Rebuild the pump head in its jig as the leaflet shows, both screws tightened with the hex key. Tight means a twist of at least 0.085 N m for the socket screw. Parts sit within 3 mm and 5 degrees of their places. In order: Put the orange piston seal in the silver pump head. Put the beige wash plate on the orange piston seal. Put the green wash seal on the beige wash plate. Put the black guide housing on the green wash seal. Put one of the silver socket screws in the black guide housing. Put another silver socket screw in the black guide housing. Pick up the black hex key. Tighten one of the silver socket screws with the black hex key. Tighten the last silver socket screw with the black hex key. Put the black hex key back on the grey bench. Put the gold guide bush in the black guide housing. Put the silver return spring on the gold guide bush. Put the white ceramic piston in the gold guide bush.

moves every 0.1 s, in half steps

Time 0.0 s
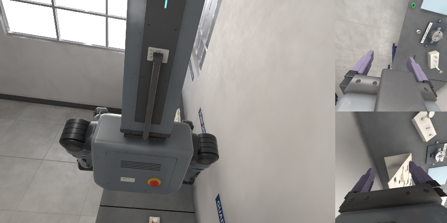C538 R572782510500600500400500498094e567733420 L434782513500600500600500502094e440731423

L500500500500500500460
R500474531512500500500 L477500488500512500460
R499434576528500498500 L441500469500530500460
R498406600538500498500 L409506455500544500500
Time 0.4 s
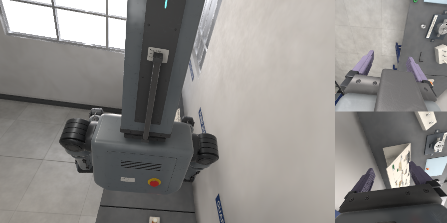C538 R572772521501599514400501498094e567732423 L425782509500600500599500486084e439732420

R498396602542500497500 L397518447500550500460
R499392596542500497500 L393526444500552500460
R500386590543500499500 L393528444500554500473
R499378584543500499500 L391530445500556500500
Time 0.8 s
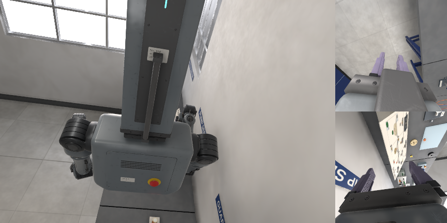C538 R572747542502589545400502499094e567729431 L401788496501600500585500448036e436734413

R500374578541500500500 L393532444500554502500
R498368572543500499500 L393532444500554502500
R498364562542500497500 L393534444500554500500
R499360553542500497500 L393536446500554500500
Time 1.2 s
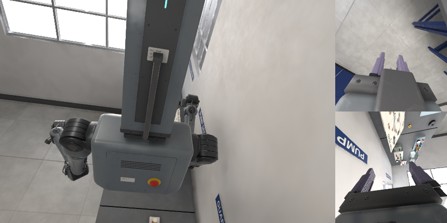C538 R571717557503570571400504500094e567725439 L377796484501600500556500417036e429734411

R497356547543500499500 L393538446500554502500
R495354538541500500500 L402540451500552502500
R496350529541500500500 L415544456500546500500
R498348521543500499500 L443532471500532500500
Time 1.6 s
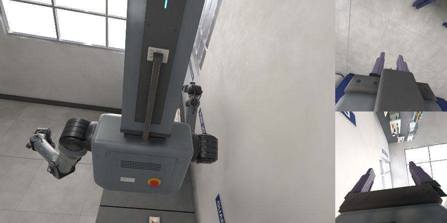C538 R571688564503548588400504501094e567719446 L358804474501600500525500403036e413730409

R498348513543500499500 L477512486
R498346502543500499500 L498502498
R497346495543500499500
R495348485543500499500
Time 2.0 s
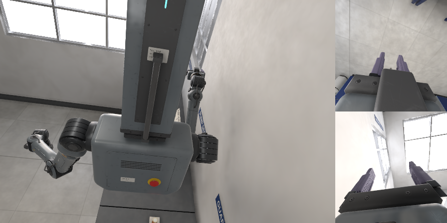C538 R570649565503513599400504502094e567714453 L355805473500600500519500402036e410729409

R495350475543500499500 L500500500
R495352464543498499500
R495354456541498500500
R493356448541500500500
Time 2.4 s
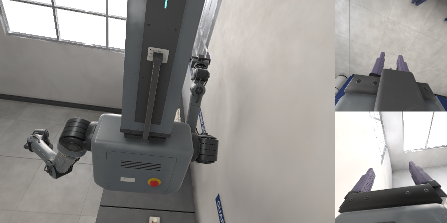C538 R569620557502485599400503502094e567708459 L355806473500600500520500402036e410729409

R494358440543500499500e493470524
R494364432543498499500
R495370424543498499500
R495376415543500499500
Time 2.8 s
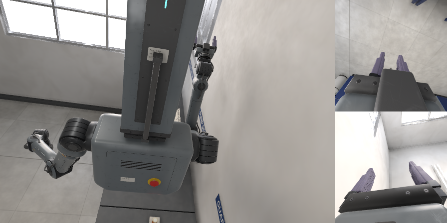C538 R568586540501451587400502503094e565700464 L355806473500600500520500402036e410729409

R495380407541500500500
R494386401541498500500
R493394395543498499500
R495402387543498499500
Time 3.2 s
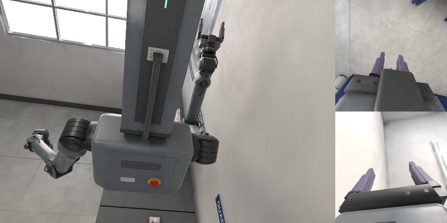C538 R566561517500426567400502502094e565693469 L355806473500600500520500402036e410729409

R494408383543498499500
R494416379543498499500
R494426373543498499500e493466516
R497450405530500498500
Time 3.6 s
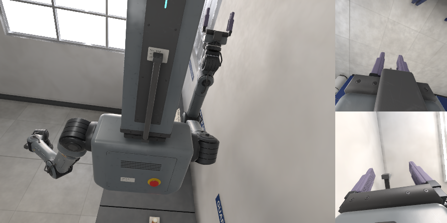C538 R565544490499409541400502502094e565685473 L355806473500600500520500402036e410729409

R498480462512500500500
R499496494
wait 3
R500500502
R500500502
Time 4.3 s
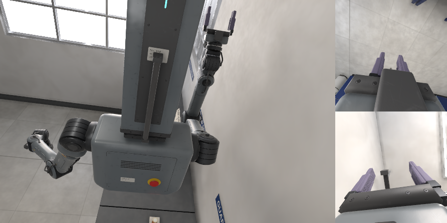C538 R565542488499408538400502502094e565684473 L355806473500600500520500402036e410729409

R500500502
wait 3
B500501498
B500502492
B500504484
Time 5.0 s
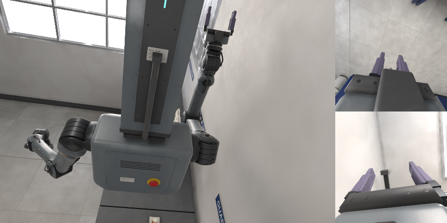C538 R566542487500408539400502503094e565684473 L356806474500600500519500402036e410729410

B500507475
B501509467
B501511460
B501512453
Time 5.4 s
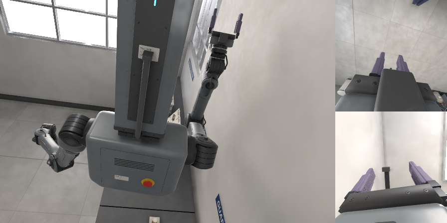C538 R571542482503408538401502511094e570684467 L360806486500600500511500401036e409729419

B501514447
B501516441
B502518435
B502519431
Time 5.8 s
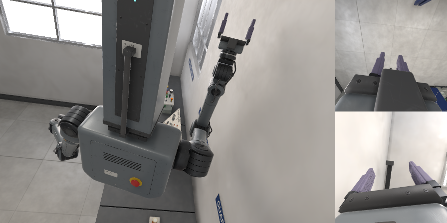C538 R580542470509408537404502527094e577684454 L374806510500600500493500400036e410729436

B502519427
B502520424
B502521422
B502521421
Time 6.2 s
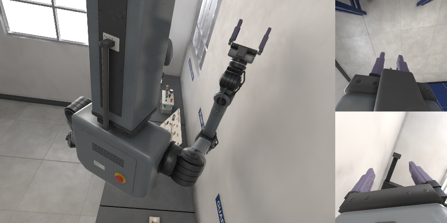C538 R590542449518408534414502551094e583684436 L401806541500600500468500405036e416729458

B502522420
B503522419
B503521421
B502520423
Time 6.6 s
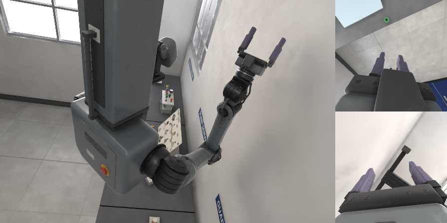C538 R594542427526408528430502571094e584684417 L434805563500600500445500416036e428729479

B502520426
B502519430
B502518434
B501516438
